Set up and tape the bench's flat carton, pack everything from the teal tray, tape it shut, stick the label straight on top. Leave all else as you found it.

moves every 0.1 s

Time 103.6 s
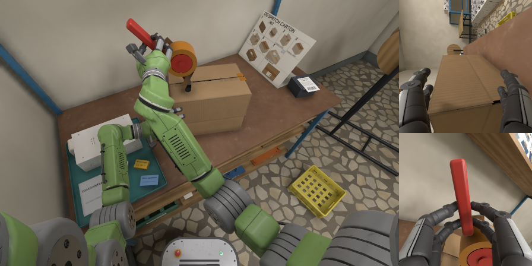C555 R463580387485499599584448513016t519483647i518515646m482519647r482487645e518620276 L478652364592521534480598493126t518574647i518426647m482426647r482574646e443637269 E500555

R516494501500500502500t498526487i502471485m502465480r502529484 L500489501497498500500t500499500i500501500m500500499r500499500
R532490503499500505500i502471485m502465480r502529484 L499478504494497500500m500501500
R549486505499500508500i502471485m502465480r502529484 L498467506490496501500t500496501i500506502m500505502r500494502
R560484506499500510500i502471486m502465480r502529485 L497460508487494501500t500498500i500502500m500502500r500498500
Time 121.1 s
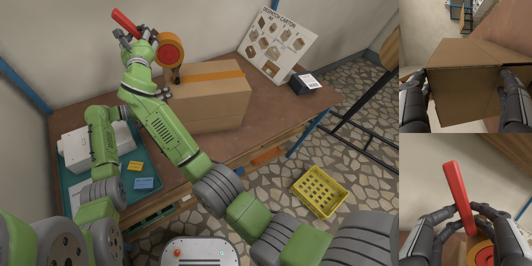C555 R450576395483500599590460516016t515482647i518514646m482523647r482491643e511608283 L466641380591520537481598493126t518574647i518423645m482424646r482574647e435629285 E500555

R481507497i504472486m504458479r504523487 Lm500516505
R493505499499499502500i504472486m504458479r504523487 Li500519506m500516505
Ri504472485m503458478r504523487 Li500519506m500516505
R501503501i504472485m503458478r503523487 Li500520506
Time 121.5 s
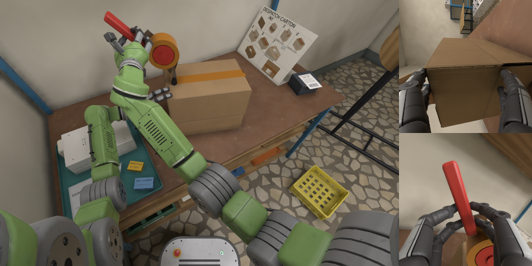C555 R447577394483500598589457516016t515482647i518514646m482523647r482491643e508608283 L466641380591520537482598493126t518574647i518424645m482425646r482574647e435629285 E500555

Ri504472485m503458478r503523487 Lm500517505
Ri503472485m503458478r503523487
R497503500i503472485m503458478r503523487 Li500521506
R489506499499500501500t502527487i503472485m503458478r503523487 Lm500517505
R479509499500500497500i503472485m503458478r503523487 Li500521507
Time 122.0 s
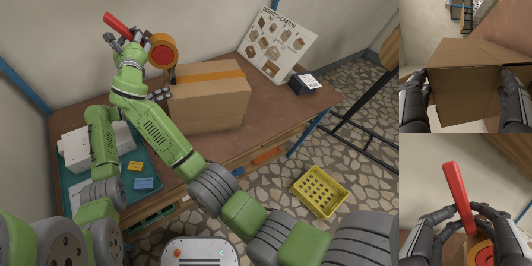C555 R445577394483500598589456515016t515482647i518514646m482523647r482491643e507607284 L466640380591519537482598494126t518574647i518425646m482425646r482574647e435629285 E500555

R471511498500500493500i503472486m503458478r503523488 Lm500517505
R468510497501499489500i503472485m503458478r503523487 Li500521507
R472507496502499486500i503472485m503458478r503523487 Li500522506m500518505
R475506496502499484500i503472485m503459478r503524486
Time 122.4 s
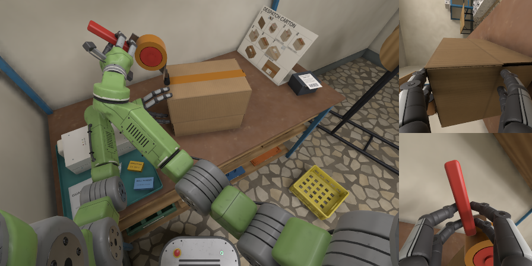C555 R433581393483500598579440514016t516483647i518514646m482522647r482490644e501604284 L466640380591519537482598494126t518574647i518425646m482425646r482574647e436629285 E500555

R474512495503500483500i503472485m503460478r503525486
R471521494503500483500i503471485m503462479r503527485 Li500522506
R477531495503500485500i503470484m503466481r503529485 Li500522506
R487532496502499488500i503470484m503466481r503530484
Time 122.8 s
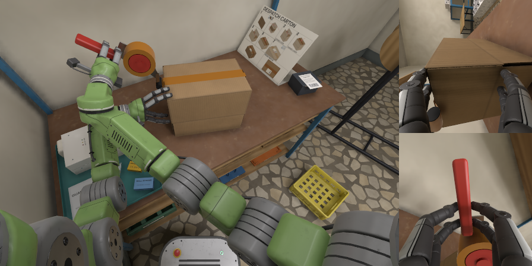C555 R423589391483500599563423511016t518484647i518515646m482518646r482486645e495601284 L466640380591519537482598494126t518574647i518425646m482426646r482574647e436629285 E500555

R501523499i503470484m503466481r503530484 Li500523506
R510506501i503470485m503466482r503529485
R511499502501500496500i503470485m503466482r503529485
R507499501502500490500i503470485m503466482r503529485
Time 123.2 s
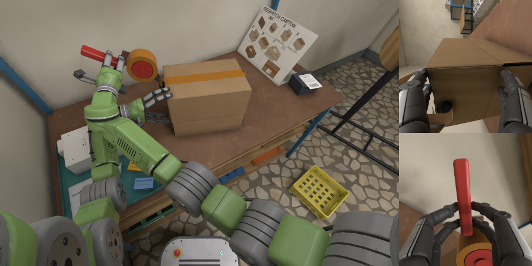C555 R424596391482501598558419511016t518484647i518515646m482517646r482485645e496605283 L466640380591519537482598494126t518574647i518426646m482426646r482574647e435629284 E500555

R504500501503500485500t499525488i503470485m503467482r503530485 Lm500517505
R504501501503500484500t499524488i503469484m503469483r503531484
R504509501502501489500i503469484m503471483r503533483
R505517501i503468484m503473484r503534483
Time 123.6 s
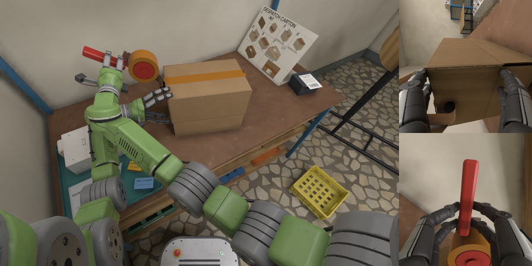C555 R425597391482501598545411509016t518486647i518517647m482513645r482481646e497605283 L466640380591519537482598494126t518574647i518426646m482426646r482574647e436629285 E500555

R504521501i503467484m503474485r503535483
R504520501i503467483m503474485r503535482 Lm500517506
R505515501i503467483m503474485r503535482
R505508501501500497500i503467483m503474485r503536482
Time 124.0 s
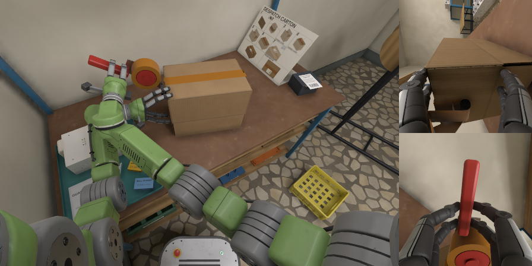C555 R425605391483501598545411509016t518486646i518517647m482513645r482481646e498608282 L466640380591519537482598494126t518574647i518426646m482426647r482574647e436629285 E500555

Rt498522489i503467483m503474486r503536482 Li500523506
R504500501i503467483m503475486r503536482 Lm500518505
Ri503467483m503475486r503536482
Ri503467483m503475486r503536481
R505499502500500498500i503467483m503475486r503536481 Li500524507
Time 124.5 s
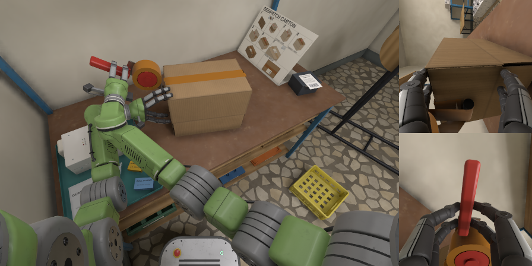C555 R426605391482501598545411509016t518486646i518518647m482513645r482481646e498609282 L466640380591519537482598494126t518574647i518426646m482426647r482574647e436629285 E500555

R512496503500500501500i503467483m503475486r503536481 Li500524506m500517504
R520491504499501504500i503467483m504475486r503536481
R527488505499501508500i504466483m504475486r503536481 Li500524506
R530484506498501511500t499521490i504466483m504476487r503537481
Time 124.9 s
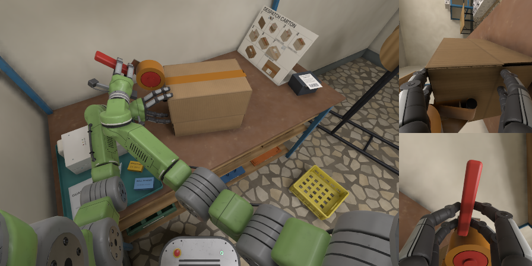C555 R430603392482501598553416511016t518486646i518518647m482512645r482480646e502611282 L466640380591519537482598494126t518574647i518426647m482426647r482574647e436629285 E500555

R527487505498501510500i504466482m504476487r503537480
R524491505499501508500i504466483m504477488r503537481
R519497505499501504500i504466482m504477488r503538480
R516501505499501501500t500523488i500465482m500473485r500537483
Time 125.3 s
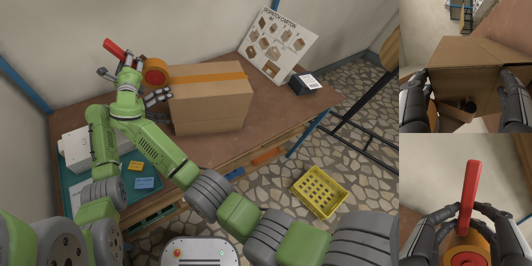C555 R438596393482500598568428513016t518486647i518518647m482511644r482479646e507613282 L467640380591520537481598494126t518574647i518426647m482426647r482574647e436629285 E500555

R512505504
hold
hold
Lm500516505
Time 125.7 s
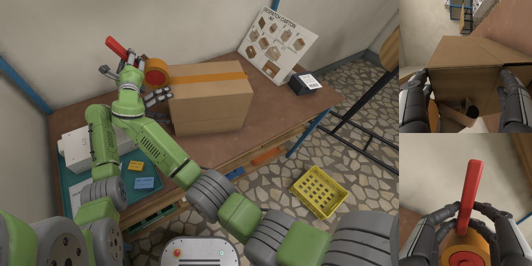C555 R439596394482500598570430513016t520486647i518518647m482510644r482477647e507613282 L467640380591520537481598494126t518574647i518426647m482426647r482574647e436629285 E500555

R507507503
R502507502
R497507501500501495500
R495505500
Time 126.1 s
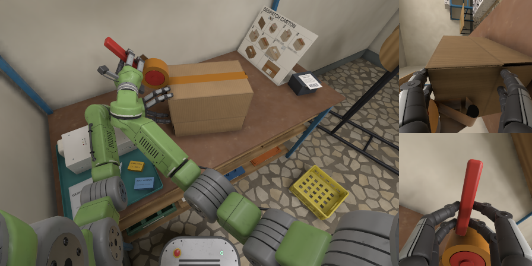C555 R438596394482500598569429513016t519486647i518518646m482510644r482478647e506612282 L467640380591520537481598494126t518574647i518426647m482426647r482574647e436629285 E500555

R495502500500500497500
R496499499500500499500
R497496499500500501500
R498497499i500466482m500472483r500536482
